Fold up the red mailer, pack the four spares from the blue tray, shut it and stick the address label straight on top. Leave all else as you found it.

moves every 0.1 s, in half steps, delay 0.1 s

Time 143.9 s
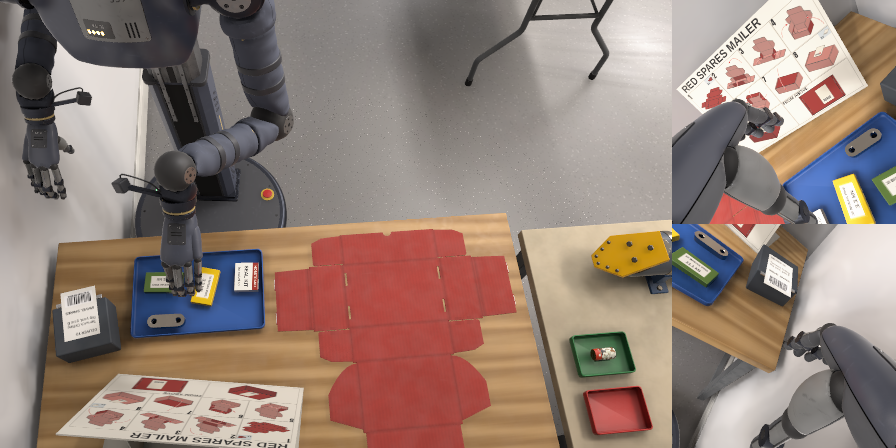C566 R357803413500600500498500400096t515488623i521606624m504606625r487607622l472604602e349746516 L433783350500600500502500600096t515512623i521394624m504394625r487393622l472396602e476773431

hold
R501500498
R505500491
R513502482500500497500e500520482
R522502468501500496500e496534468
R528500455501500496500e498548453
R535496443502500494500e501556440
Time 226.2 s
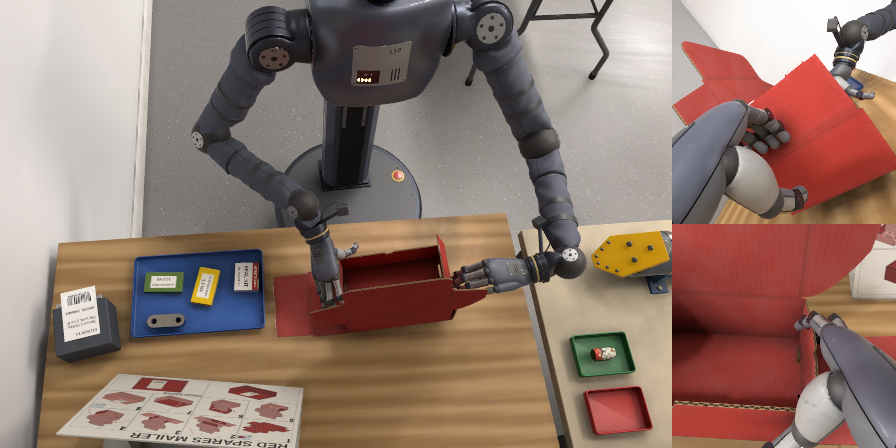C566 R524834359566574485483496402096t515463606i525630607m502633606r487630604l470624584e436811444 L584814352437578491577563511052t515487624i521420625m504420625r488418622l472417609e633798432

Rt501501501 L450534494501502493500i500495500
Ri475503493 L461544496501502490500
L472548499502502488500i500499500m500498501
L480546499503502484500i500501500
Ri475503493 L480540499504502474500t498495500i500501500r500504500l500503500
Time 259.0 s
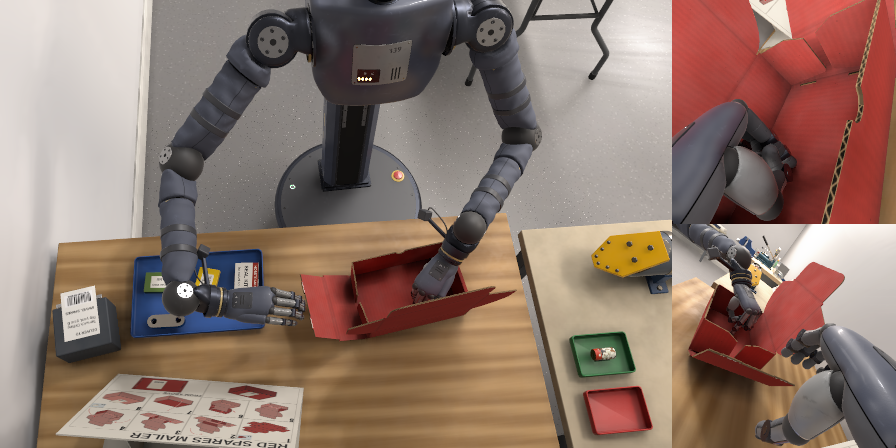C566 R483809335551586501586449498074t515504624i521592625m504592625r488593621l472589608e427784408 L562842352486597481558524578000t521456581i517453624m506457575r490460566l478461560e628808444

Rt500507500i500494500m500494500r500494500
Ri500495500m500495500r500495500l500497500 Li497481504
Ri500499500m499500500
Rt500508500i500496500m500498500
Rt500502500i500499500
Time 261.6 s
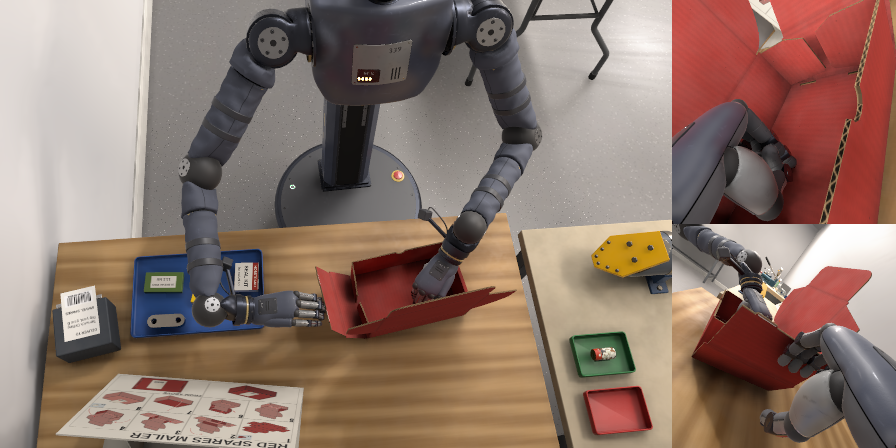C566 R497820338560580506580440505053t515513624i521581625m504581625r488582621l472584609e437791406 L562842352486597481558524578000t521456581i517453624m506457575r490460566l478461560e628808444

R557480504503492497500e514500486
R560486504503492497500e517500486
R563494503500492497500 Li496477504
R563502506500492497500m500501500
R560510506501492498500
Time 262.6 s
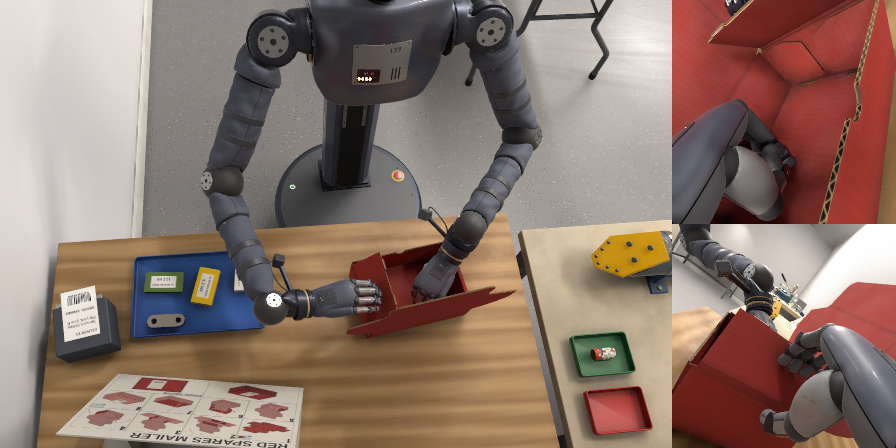C566 R527818344559580512579440514054t515513624i521582625m504581625r488582621l472584609e449795402 L562842352486597481558524578000t521456581i517452624m506457575r490460566l478461560e628808444

R513540498496498526500
R513534498493498533500m500497500
R513532498493500536500i499500500e494478482
R510526495495500530500e497480485 Li496477504
R504514493
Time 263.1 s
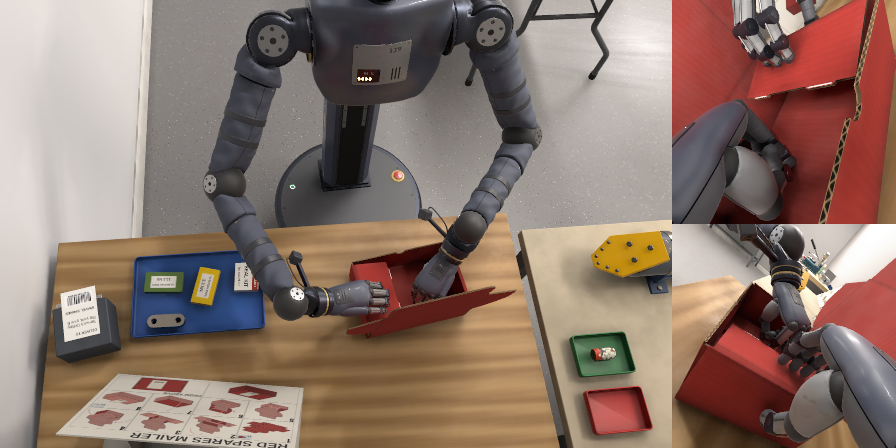C566 R530828346537592509591462518053t515513624i521581625m504581625r488582621l472584609e450792399 L562842352486597481558524578000t521456581i517452624m506457575r490460566l478461560e628808444

Rm501498500
R498506493502500501500
Rm501498501
hold
hold
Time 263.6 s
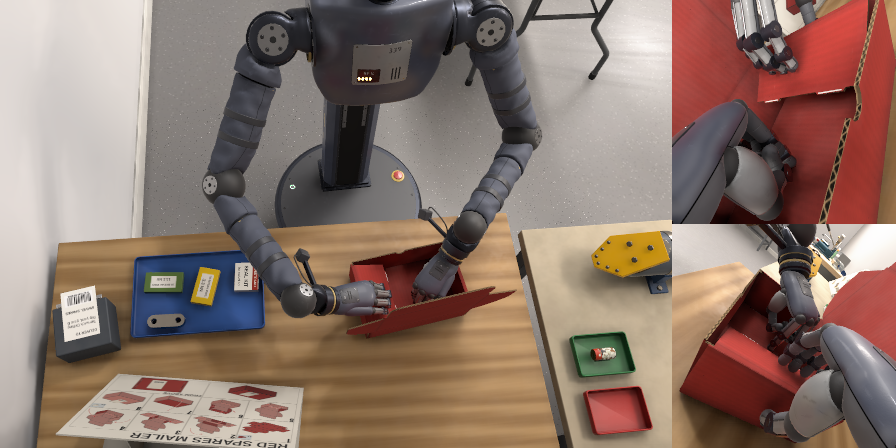C566 R531829346531595508593468518053t515513624i521581625m504581625r488582621l472584609e450791398 L562842352486597481558524578000t521456581i517452624m506457575r490460566l478461560e628808444

Rm500499500
R501508493500500503500t500504500i500497500r500497500l500496500
R502520494498500514500t500505500i500495500r500495500l500494500
R507532495497500529500t500505500r500495500l500494500 Li496477504
R507538495493500536500t500504500i501500500m499499500r500495500l500494500
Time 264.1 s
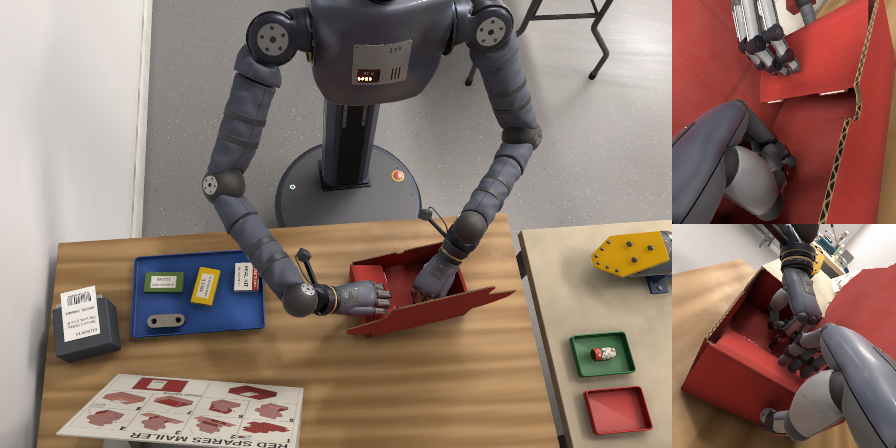C566 R531830346527596507594473518049t515515624i521579625m505580626r488579621l472580609e450791397 L562842352486597481558524578000t521456581i517452624m506457575r490460566l478461560e628808444

R505536494492500538500t500504500i500501500r500500501l500494500
R501528493494500535500r500501500l500494500
R498520493497500529500t500503500l500495500
R496514492497500516500t500503500l500495500
R496510492t500503500l500495500
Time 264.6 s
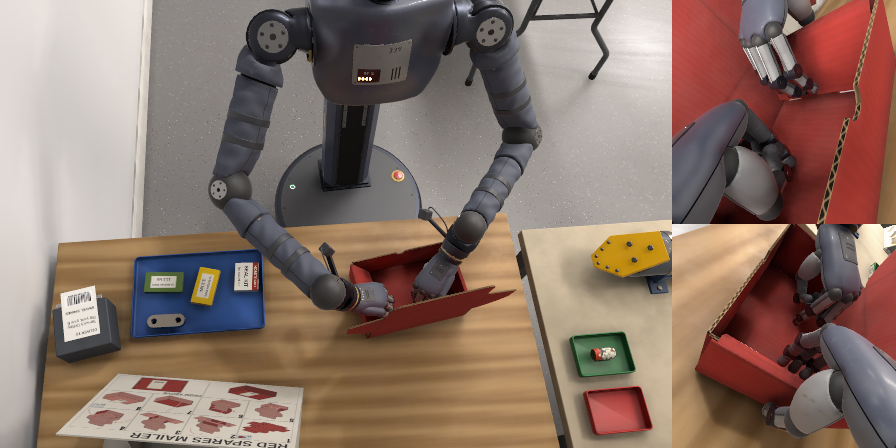C566 R530837346495600501598505519044t515521624i521579625m504580626r488578622l472571609e455787392 L562842352486597481558524578000t521456581i517452625m506457575r490460566l478461560e628808444

R494506492502496501500t499503500l500498500
R491504492502490501500t499503500l500501500
R491502492501488498500t500503500 Li496478503
R492504494501488498500t500503500
R491504495502488501500t500503500i501500500
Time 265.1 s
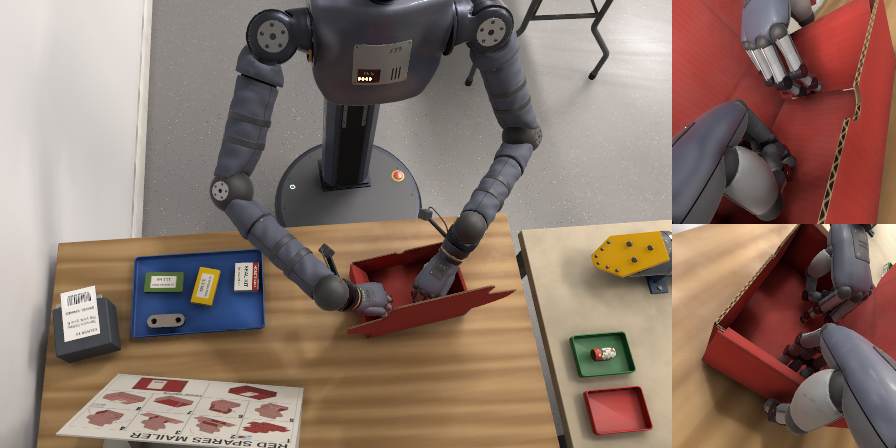C566 R529837345493600499597507525040t515525624i521580625m504580626r488578621l472570609e455786392 L562842352486597481558524578000t521456581i517452625m506457575r490460566l478461560e628808444

R491504495503488500500t500503500
R491502492505494491500t500503500
R492500491508498481500t500503500i500499500 L500540497
R492500491508500475500t500503500i499500500 Li497479503
R492500491509500474500
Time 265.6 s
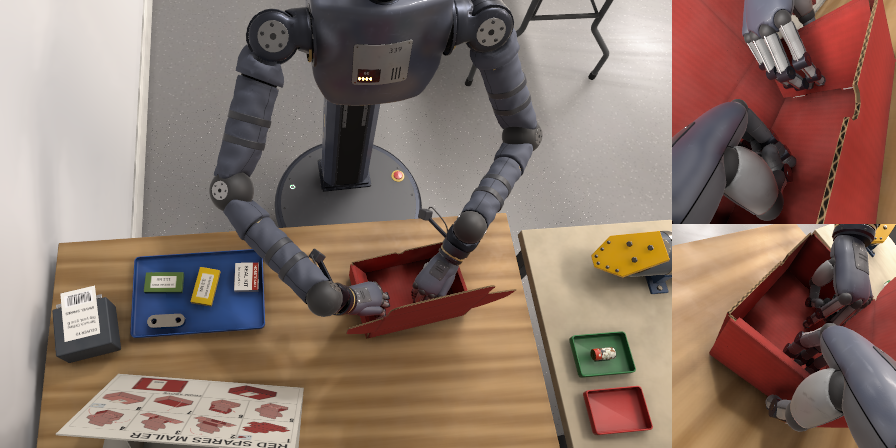C566 R527836346500600502595500532037t515529624i521582625m504580626r488578621l472570609e455786392 L562842352486597481558524578000t521456581i517452625m506457575r490460566l478461560e628808444

R492500491511500475500t500502500
R495500490509500477500t500502500
R495502490509500477500
R494502492509500477500t500501499i500498500m501498499l501506500
R496502492506500484500t501513495i500491499m501494498r500498500
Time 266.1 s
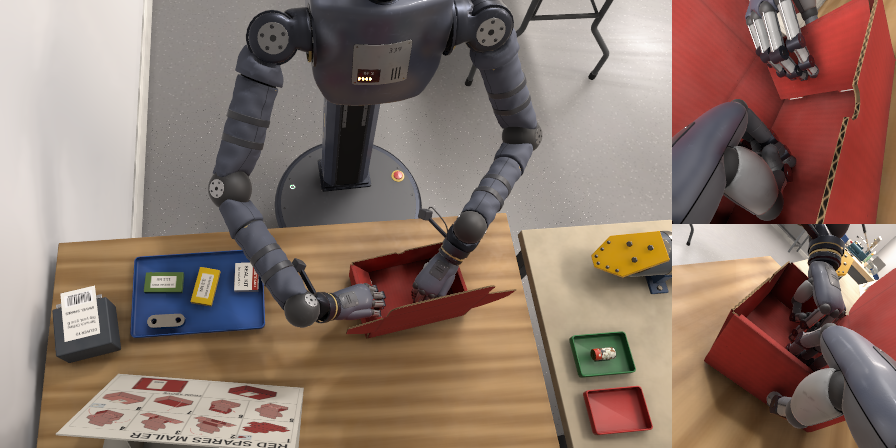C566 R527835345523597510591475532034t515532624i521582625m504580626r488578621l472572609e454790395 L562842352486597481558524578000t521456581i517452625m506457575r490460566l478461560e628808444

Rt502524490i500485498m500491498r500496500
Rt503526488i500483497m500490498l500501500
Ri500486498r500496499l500498500
R504500495501500498500t503521490i500488498m500494499r500496499
hold
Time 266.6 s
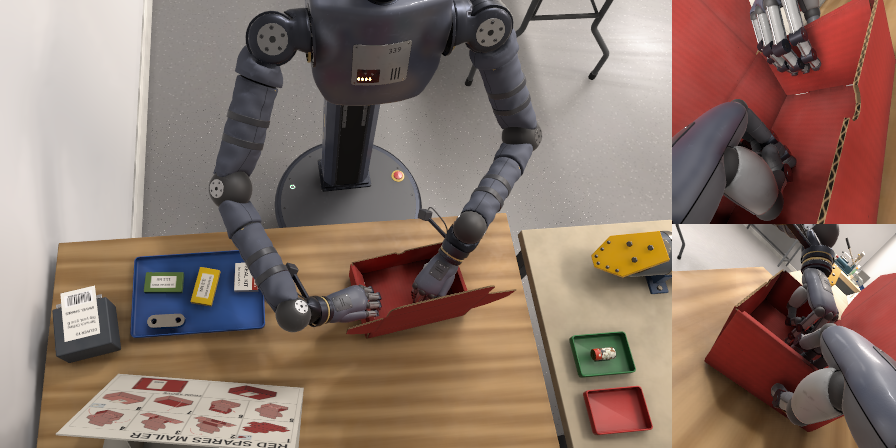C566 R526835345530595512590468531017t516542621i521574625m504573624r488574621l473577609e454791396 L562842352486597481558524578000t521456581i517452624m506457575r490460566l478461560e628808444

R505500494502500501500t503521491r500497500l500498500
R507504495497500513500t503522490i500487497m500494499
R510506498492500525500
R513510498490500531500t503523489r500498500l500498500e496480486
R513516498490500533500r500498500
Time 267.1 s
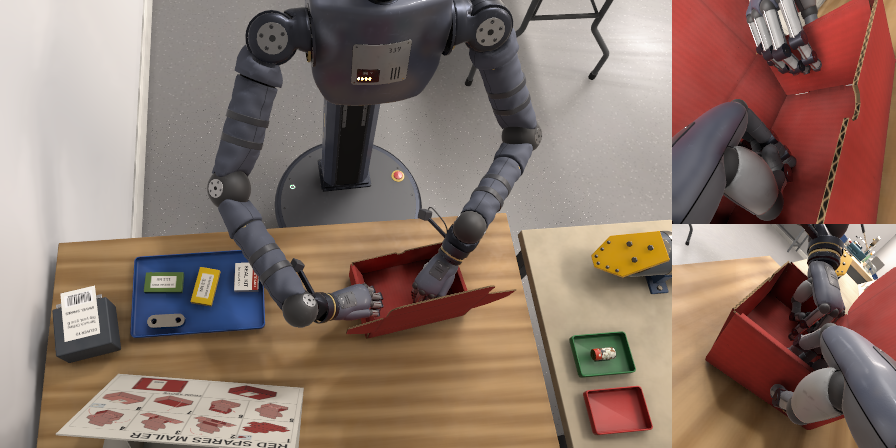C566 R526835345519598508593480531017t516541622i521572624m504572624r488571621l473574609e453789395 L562842352486597481558524578000t521456581i517452625m506457575r490460566l478461560e628808444

R511520499490500536500t503525488i499488498r500498500
R511524499490500533500
R505522497497500513500
R501518496505498491500i500487498m501494499r500497500l499499500
R500516494510500482500
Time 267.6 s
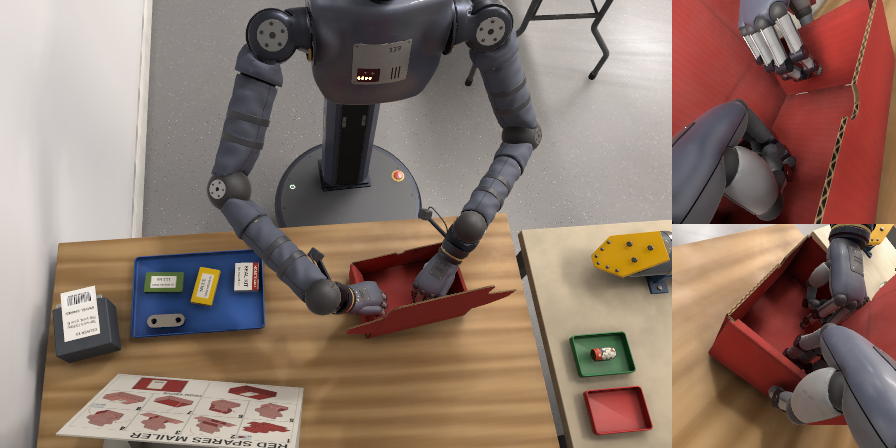C566 R527835345500600500595500532018t517539623i521572624m504571624r488570621l473572609e454785391 L562842352486597481558524578000t521456581i517452625m506457575r490460566l478461560e628808444

R497514495511500478500
R497510495509500477500
R500508494509500477500
R500506494511500475500t502523489i499485496m500492497
R501502496511500475500
